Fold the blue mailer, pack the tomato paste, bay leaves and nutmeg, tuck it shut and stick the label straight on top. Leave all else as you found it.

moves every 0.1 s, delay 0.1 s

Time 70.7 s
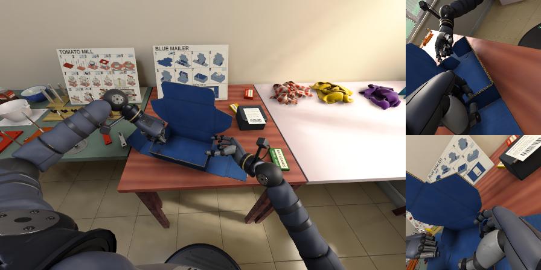C547 R511611338404516523526521594053t515500624i515593625m506544574r490540566l479539560e585630238 L457620348504599512405500530000t517464606i519450608m506455563r490458556l478459551e386585291

R501514501505500497500 L503512512494500502500
R501514501507501497500 L502509508496500502500
R501514500506501497500
R502512501503500498500i493505499
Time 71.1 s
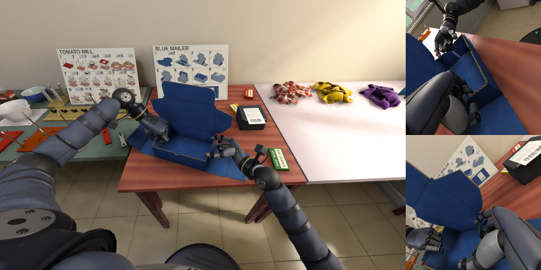C547 R511613338405516525527508596053t515500624i515593625m506544574r490540566l479539560e586630236 L458623352502600505405500530000t517464606i519450608m506455563r490458556l478459551e392588296

hold
Ri493503499
Rt498502500i496502499
Rt499507500i500495500m500500499l500500499
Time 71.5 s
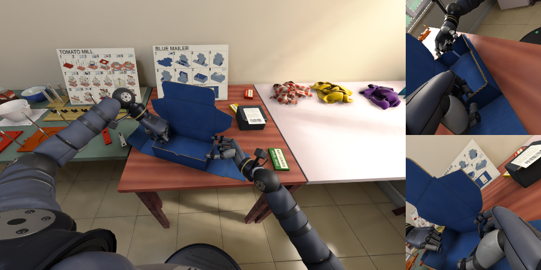C547 R511613338405516525526504596053t516500624i514594626m506544574r490540566l479539560e587630235 L458623352501600505405500530000t517464606i519450608m506455563r490458556l478459551e392588297

R501510502t499512501i500490501m500500497r500500497l500500497
R500512502500501499500t499515500i500487500
R499513503503502498500t498513500i498489500m500500497r500500497l501500497
R497515503503503498500m500500497r500500497l501501497
